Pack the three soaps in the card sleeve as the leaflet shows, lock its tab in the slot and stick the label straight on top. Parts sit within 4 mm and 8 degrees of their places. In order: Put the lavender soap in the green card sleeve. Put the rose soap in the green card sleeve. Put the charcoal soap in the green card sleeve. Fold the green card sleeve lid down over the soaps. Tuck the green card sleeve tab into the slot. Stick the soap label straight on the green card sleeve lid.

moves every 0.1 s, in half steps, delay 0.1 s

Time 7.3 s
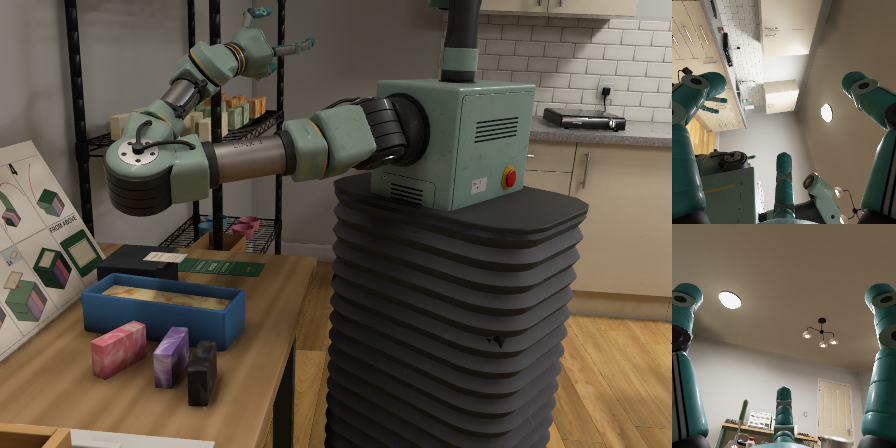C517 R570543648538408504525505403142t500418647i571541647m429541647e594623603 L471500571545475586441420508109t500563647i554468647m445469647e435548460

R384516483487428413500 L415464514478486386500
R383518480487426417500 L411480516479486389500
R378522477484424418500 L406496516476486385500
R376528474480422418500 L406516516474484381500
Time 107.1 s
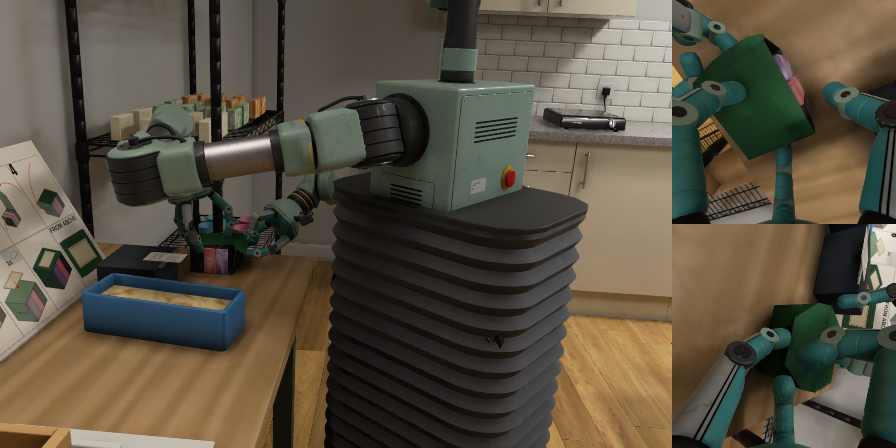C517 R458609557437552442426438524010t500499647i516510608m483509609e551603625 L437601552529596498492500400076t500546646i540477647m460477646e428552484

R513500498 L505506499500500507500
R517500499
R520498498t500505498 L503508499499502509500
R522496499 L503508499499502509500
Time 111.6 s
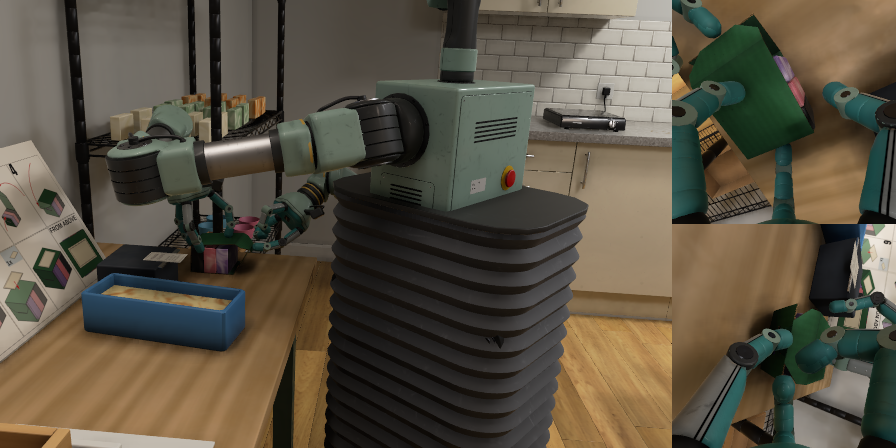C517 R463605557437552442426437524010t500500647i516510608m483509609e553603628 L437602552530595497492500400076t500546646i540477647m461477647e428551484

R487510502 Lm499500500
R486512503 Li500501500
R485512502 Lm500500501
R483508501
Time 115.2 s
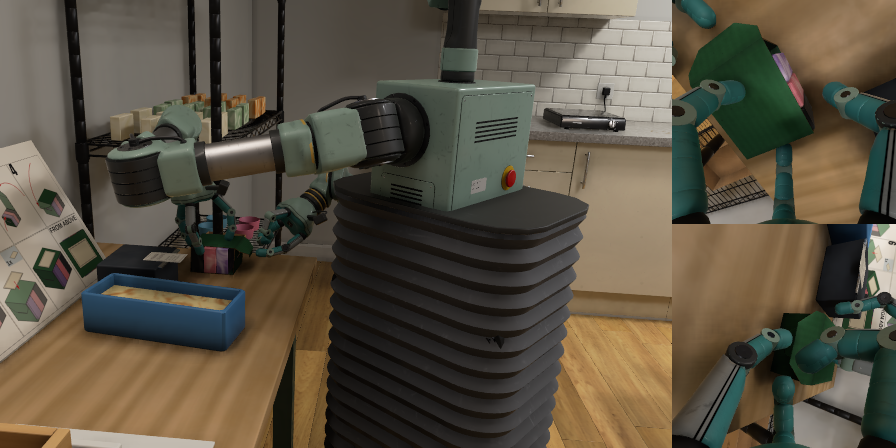C517 R465607556437552442426437524009t500500647i516510608m483509608e555604627 L437602552522598499492501400076t500546646i541477646m460477646e428552483

hold
hold
R500496500
hold
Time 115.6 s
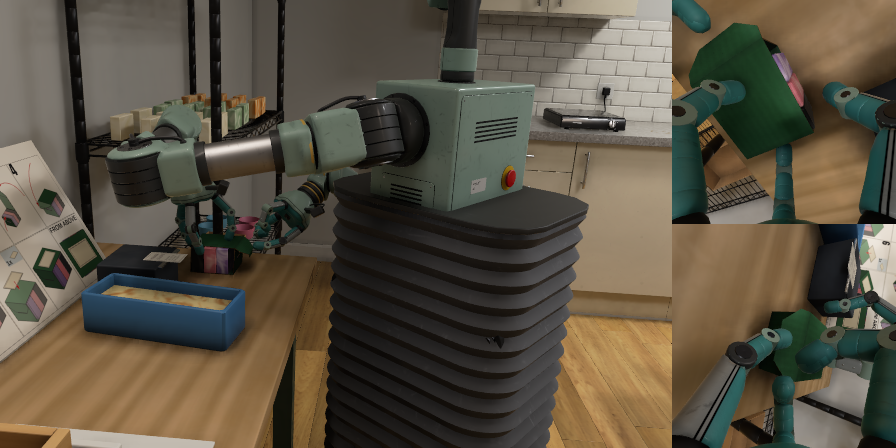C517 R464604556437552442426438524009t500500647i516510608m483509608e553602628 L437602552522598499492501400076t500546646i540477646m460477646e428552483

Li497498501
R500500500
R497508501
R495516501 L501502498
R492520502 Li497498501
R490520501
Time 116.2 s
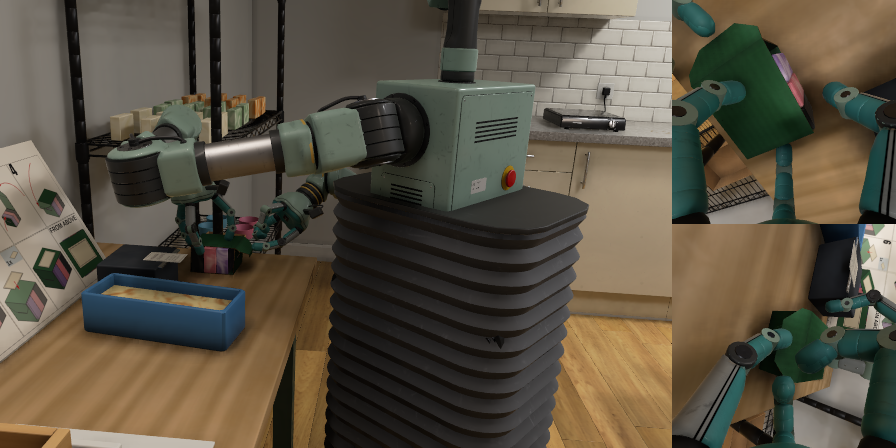C517 R463605556437552442426437524009t500500647i516510608m483509608e553603628 L437602552522598499492501400076t500546646i540477647m460477646e428552483

R487516502 L502500501497500501500
R487512502 L502500501498500499500i496499500
R489504503 L502498501498500496500
R493498500 L502498501499500495500
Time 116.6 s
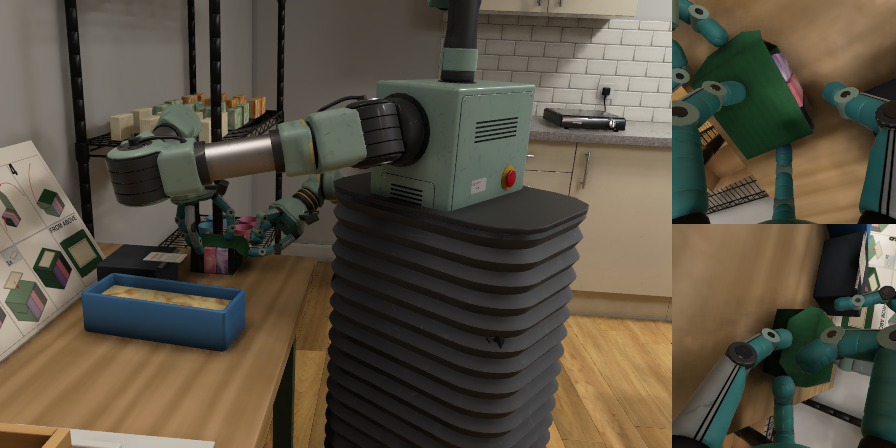C517 R460609557437552442426438524009t500500647i516510608m483509608e553604626 L437602552523597499492501400076t500546646i540477647m460477646e428552483

R496492500 L502496501498500492500
R498490499 Li500499500
R500490500 L503494499499500495500i501500500
Li503501499
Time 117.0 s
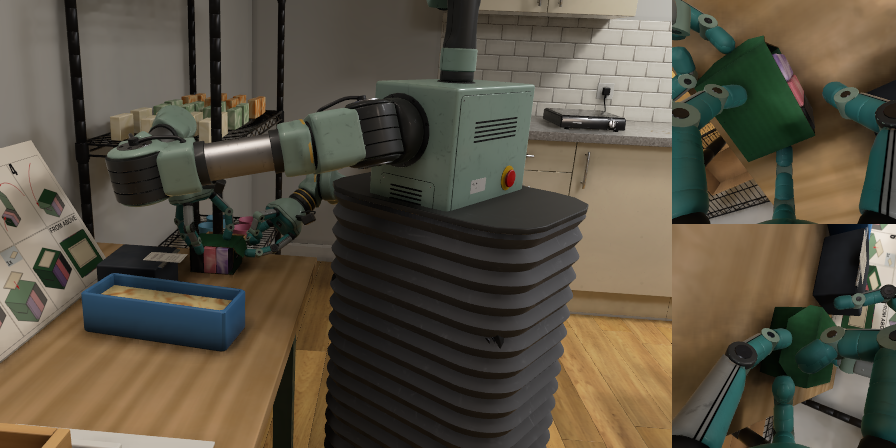C517 R459608557437552442426438524010t500500647i516510608m483509608e551603626 L437602552527596498492500400075t500546646i537476647m460477646e428552484

hold
Li502501500
Lm502500500
hold
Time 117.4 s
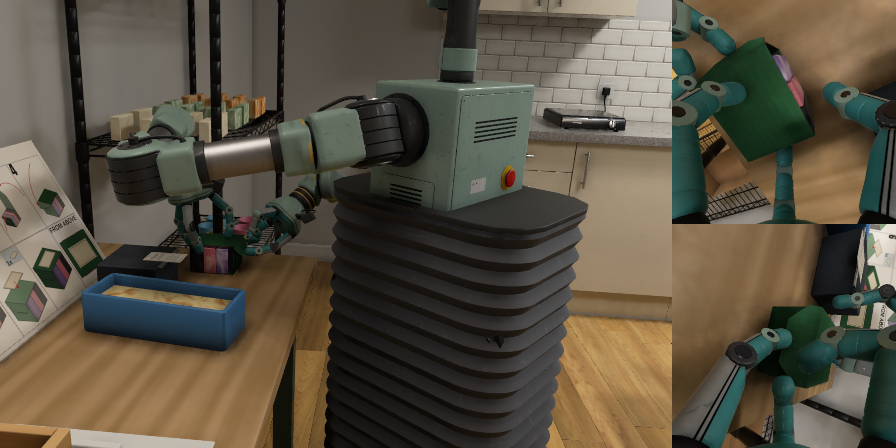C517 R459608557437552442426438524010t500500647i516510608m483509608e551603626 L437602552528596498492500400076t500546646i540477646m459477646e428551484

R503496499
R500492500
R497492501t500501500
R495492501
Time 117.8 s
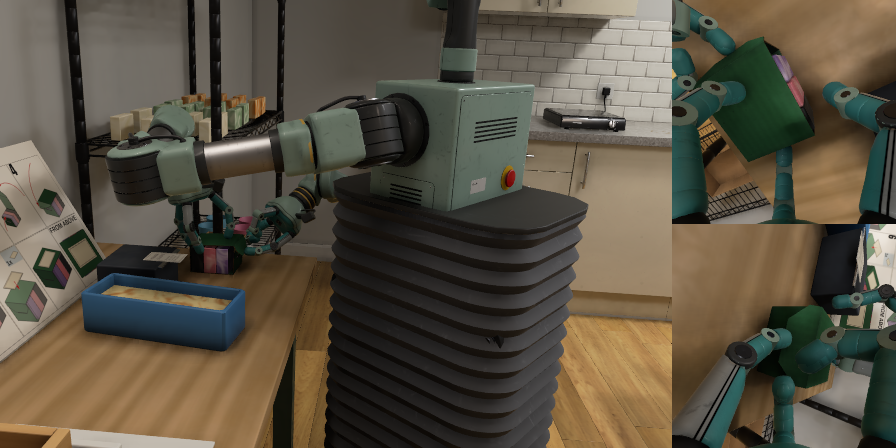C517 R459608557437552442426438524010t500499647i516510608m483509608e551603626 L437602552528596498492500400076t500546646i540477647m459477646e428551484

R496494500t500502499
Lm502500501
Rt500503498
Lm503500500
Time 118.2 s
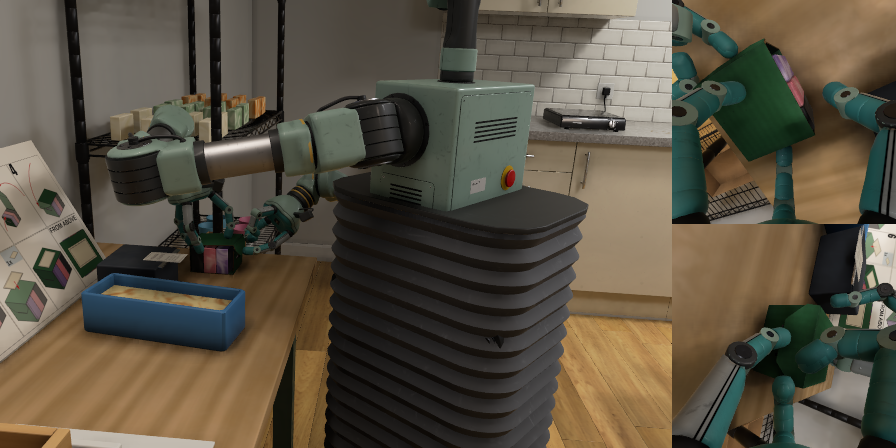C517 R458607557437552442426438524010t500499648i516510608m483509608e550602626 L437602552528596498492500400076t500546646i540477647m459477647e428551484

Rt500503498
Rt500503498
R500498500t500504498
R497498501
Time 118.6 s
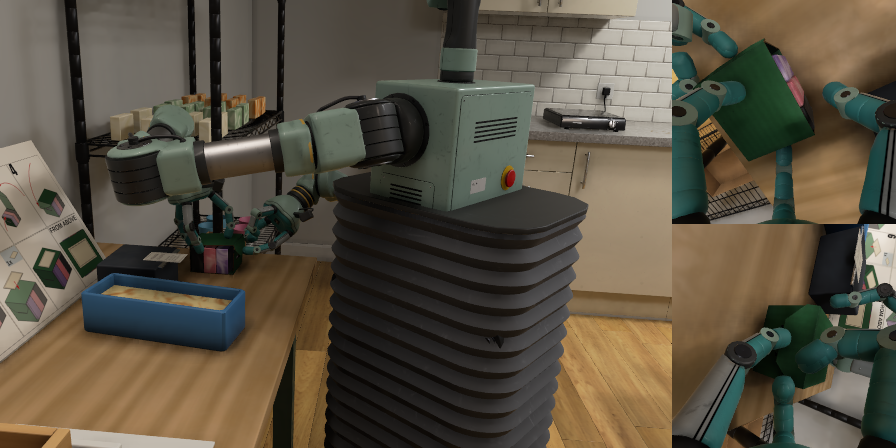C517 R458607557437552442426438524010t500499647i516510608m483509608e550602626 L437602552528596498492500400076t500546646i540477647m460477647e428551484

R493500500 L503500499
R492500502 L504500500500500504500
R493502500 L504502500m503500499
R496504502t500503498 L504502500500500507500
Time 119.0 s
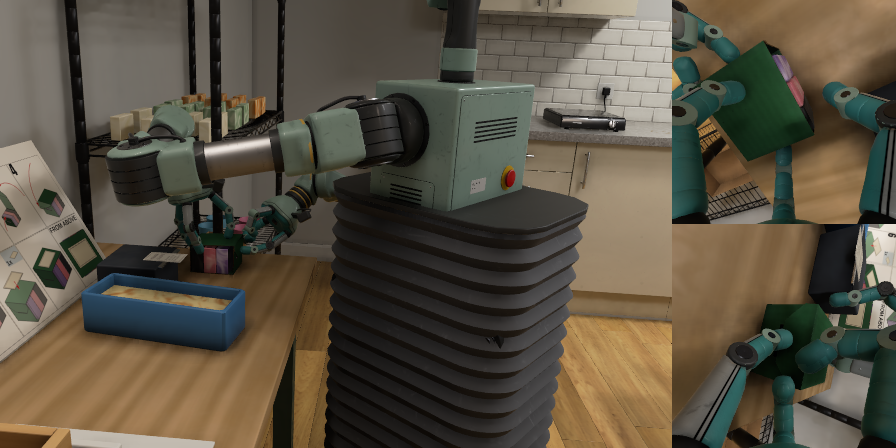C517 R456607557437552442426437524010t500501646i516510608m483509608e549602626 L437602552527596498492500400076t500546646i540477647m460477647e428551484

R497506501 L503502499500500507500
R497506501 L503502499500500507500
R497506501 L503504499500500507500
R497504501t500502499 L503504499500502507500
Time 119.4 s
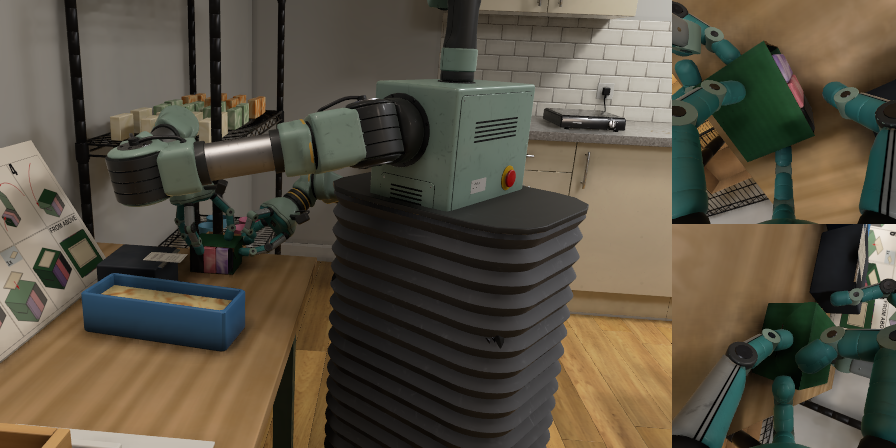C517 R456609557437551441426438524010t500501646i516510608m483509608e549602626 L437603552524597498492500400076t500546646i540477647m461477646e428552483

R496504502 L503506499
R496504502 Li499500500m502500500
Rt500501500
hold
Li499500501m502500500
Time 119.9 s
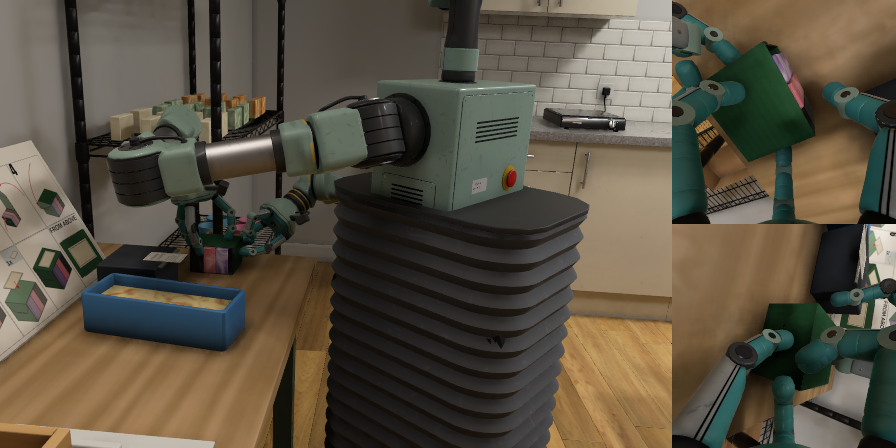C517 R456609557437551441426437524010t500501646i516510608m483509608e549602625 L437603552522598499491501400076t500546646i540477645m460477646e428552483

Rt500500501
Li498500502m501500501
R502502501 L501502498498500503500
R508498502 L501498498
R525496508t500500499 L500492500498498503500m502500500
R543490517500498500500e532504520 L500486500
R566482538t500499500 L499478502m501500500
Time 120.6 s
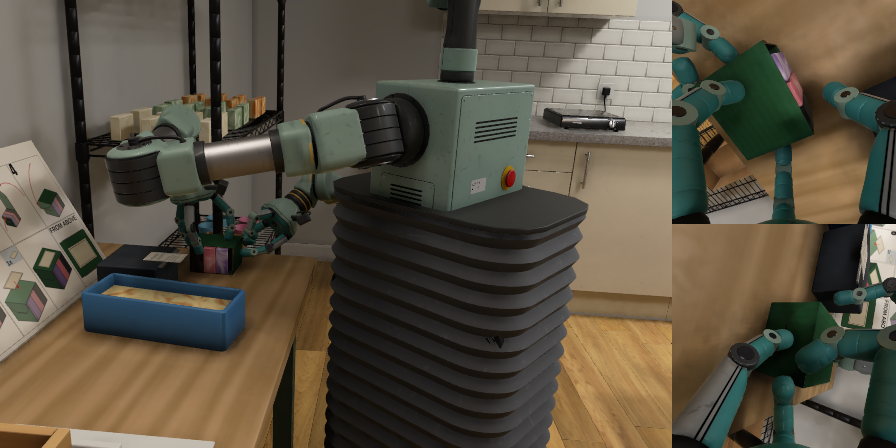C517 R457609558437552442426438524010t500501646i516510608m483509608e550602626 L436602552522598499492500400076t500546646i541477647m461477647e428551483

R580476560 L499472502i499500500m499500500
R588476586 L497470501i501500500
R587480604 L498474499i501500499
R572484605 L498480499
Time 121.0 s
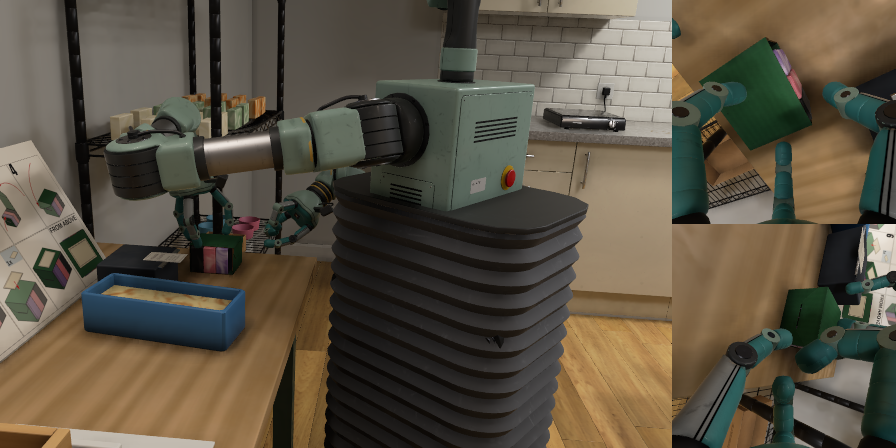C517 R470606569438552441426437524010t500500647i516510608m483509608e561601635 L436598552521598498492500400075t500546646i539477647m461477647e427549483

R555490594500500500500 L500486500
R535494566
R518496536
L503496499
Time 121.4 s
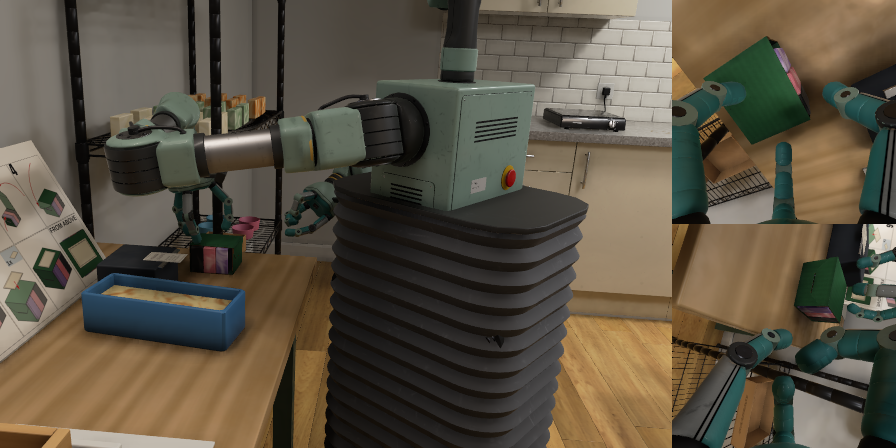C517 R479605583438551441426437524010t500500647i516510608m483509608e575595646 L435597552521598498492500400076t500546646i540477646m461477647e427548483

R503498502
L503496499
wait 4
R504498498
Re499506495
hold
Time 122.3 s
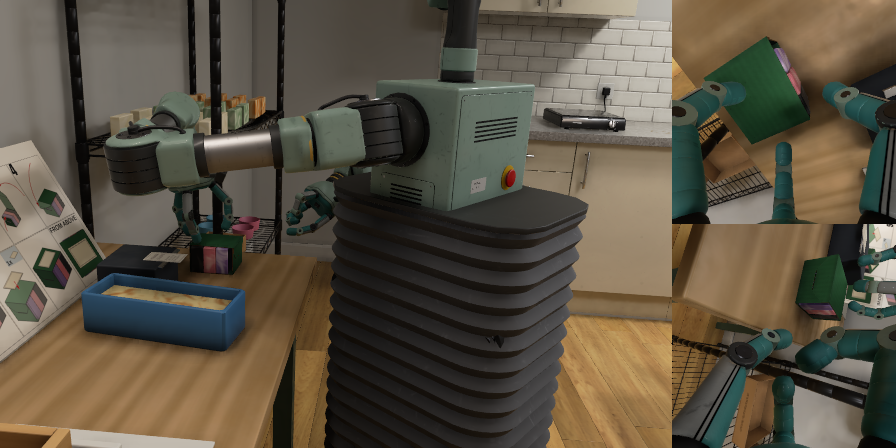C517 R479605584438552441426437524010t500500647i516510608m483509608e577594647 L435596552521598498492500400076t500546646i540477646m461477647e427547483

hold
hold
hold
R502494501 L503492499
R502484501e498486499 L503482499e500494504
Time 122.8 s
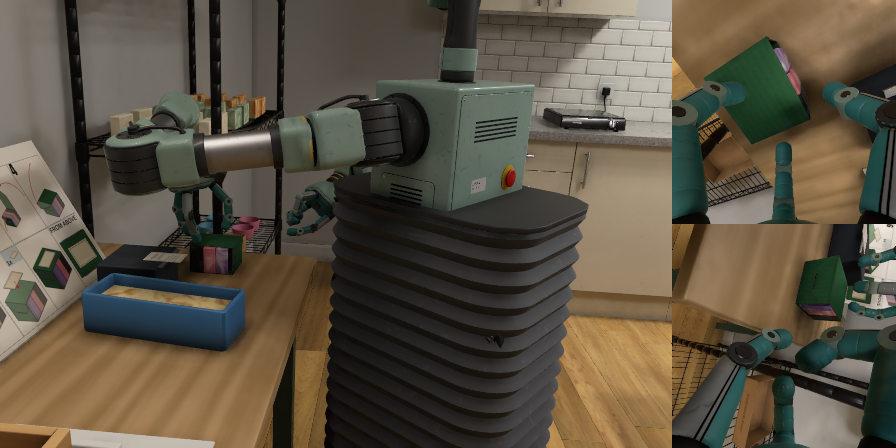C517 R479605584438552441426438524010t500500647i516510608m483509608e577595647 L435596552521598498492500400076t500546646i540477646m461477647e427547483

R503470499e498470499 L503468499e500480504
R503452499e498454499 L503454499e501464505
R503440499e497444501 L503442499e500448504
R503430499e494438506 L503430499e499438506
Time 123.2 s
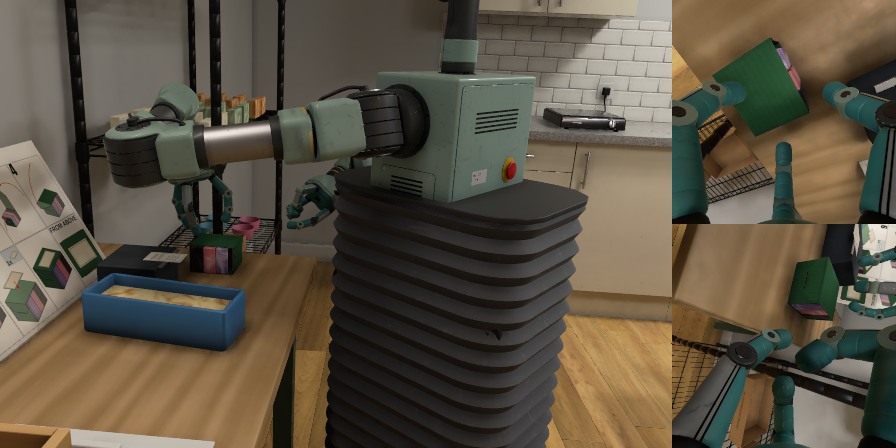C517 R479599584438552441426437524010t500500647i516510608m483509608e577591647 L435591552521598498492500400076t500546646i540477646m461477647e427544483

R503436499e495440504 L502434501e499442506
R503442499e496444502 L502440501e500446504
R503446499e498448499 L503446499e500450504
R502444501e498448499 L503444499e500448504
